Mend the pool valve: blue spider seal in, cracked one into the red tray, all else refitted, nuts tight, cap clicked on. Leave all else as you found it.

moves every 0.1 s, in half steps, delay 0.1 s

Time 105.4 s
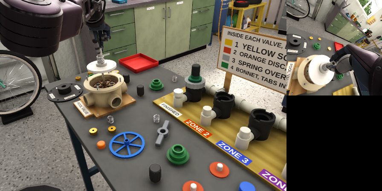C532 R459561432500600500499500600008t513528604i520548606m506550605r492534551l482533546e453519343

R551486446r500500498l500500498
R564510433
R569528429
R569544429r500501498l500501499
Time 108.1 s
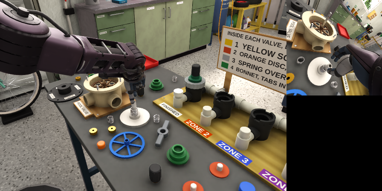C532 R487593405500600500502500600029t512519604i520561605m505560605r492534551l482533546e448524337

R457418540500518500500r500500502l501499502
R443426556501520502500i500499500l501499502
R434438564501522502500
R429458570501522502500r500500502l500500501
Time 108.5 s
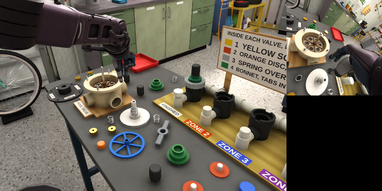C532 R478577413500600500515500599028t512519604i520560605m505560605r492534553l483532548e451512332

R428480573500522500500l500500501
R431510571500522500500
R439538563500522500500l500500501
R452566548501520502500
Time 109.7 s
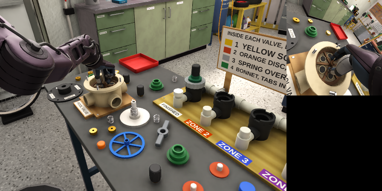C532 R458596433500600500540500591021t512522604i520556605m505555605r492534555l482533550e442539346

Ri500495500m500495500
Rt500503500i500495500m500495500
Rt500503500i500495500m500495500
Rt500504500i500495500m500499500
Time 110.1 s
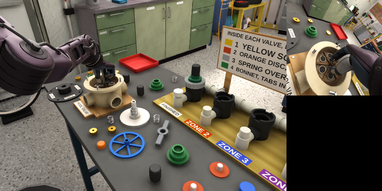C532 R458596433500600500540500592013t512525604i520551605m505550606r492534555l482533550e442539346

Ri499500500
R497500499i499497499m500497498
R497494499t501511496i498493497m500492496r500500499l500500499
R497482499t502518493i498488496m500488495r500500497l500500498
R498470501t503520492i498487495m500488495
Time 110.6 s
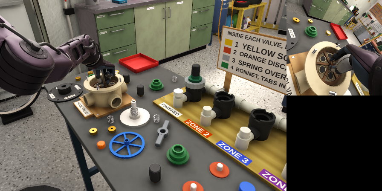C532 R458596433500600500540500592009t512528604i520550606m505550605r492534555l482533550e442538346

R497456502i498487495m499487494l501500498
R496442500r499500498l501501498
R496424500r499500498
R497418502m500489494r500500498l500500498
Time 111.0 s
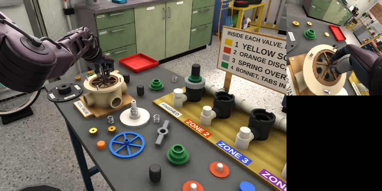C532 R458589433500600500540500591007t513529604i521549606m505548606r492534552l483533547e444536345

R498420501
R500424504r500500498l500500498
R505432511
R510450520
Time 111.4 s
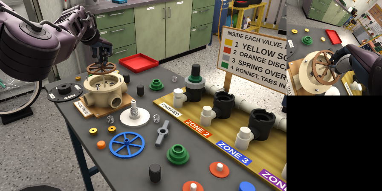C532 R459574433500600500540500592007t513529604i521549605m506547605r492534550l482534545e448530344

R516478525m499490495r500501498l500501499
R515504524t501517494i497490496m499492496l500501499
Rt501513495i497491497m499493497
R499504503r500501499
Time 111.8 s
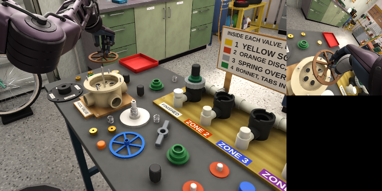C532 R462568437500600500540500592007t513529604i521549605m506547605r492535548l482535544e450529349

hold
hold
R498500501
B501499506
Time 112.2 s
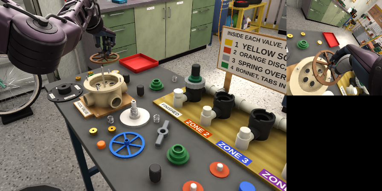C532 R462568438500600500540500592007t513528604i520549606m505547606r492536547l482535543e450530349

B502497518
B504495530
B506494541
B508492551
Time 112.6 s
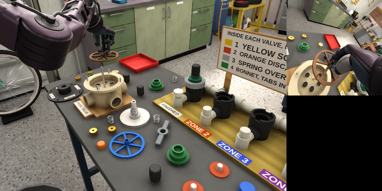C532 R460568443500600500536500593007t513528604i520549606m505547605r492536547l482535543e453530355

B509491560
Rt500514495 B510490568
B510489572
B511489575
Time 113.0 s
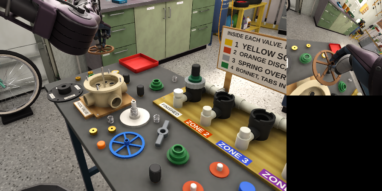C532 R453568464500600500518500598007t513528604i520549606m505547605r492536547l482535543e461530375

B511489576
B511489574
B510489570
B510490565
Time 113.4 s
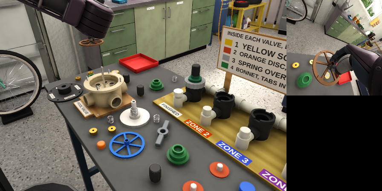C532 R437569488500600500495500600007t512528604i520549606m505547606r492536547l482535543e466530404

B509491559
B507493550
B505494540
B504496528
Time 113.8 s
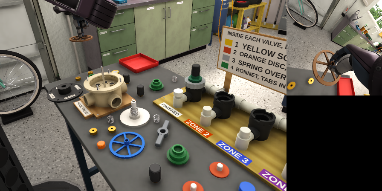C532 R422569504500600500477500597007t512528604i520549606m505547606r492536547l482535543e465530426

B503497517
hold
hold
hold
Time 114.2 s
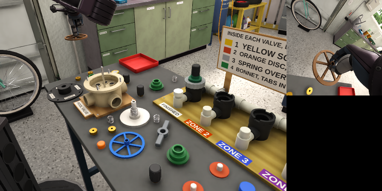C532 R416569509500600500471500596007t512528604i520549606m505547606r492536547l482535543e464530434

hold
hold
hold
R513502501500504500500
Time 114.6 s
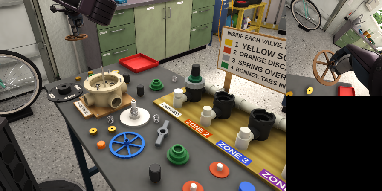C532 R416568509500600500472500596007t512528604i520549606m505547606r492536547l482535543e464530433

R528506503500512500500
R553514504500522500500
R575522506500530500500
R592526510500534500500
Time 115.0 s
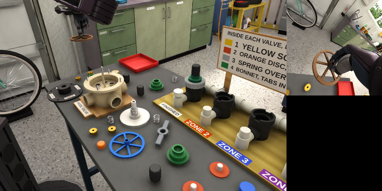C532 R424571509500600500482500598007t512528604i520549606m505547606r492536547l482535543e466529431

R599526510502538499500
R601530509501540497500
R599532510499540498500t500516494i499490496m500493496
R600532511500540500500t500518493i498489495m500492495
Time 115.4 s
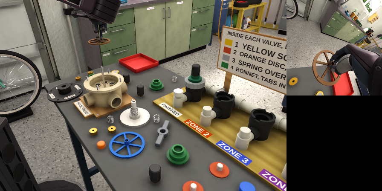C532 R445577511500600500509500600007t512528604i520549606m505547606r492536547l482535543e469527426

R599532510502538499500t501520492i498488495m500491495
R599536510501538497500i497490496m499490495
R596538509499540498500t504519493
R597540511500540500500
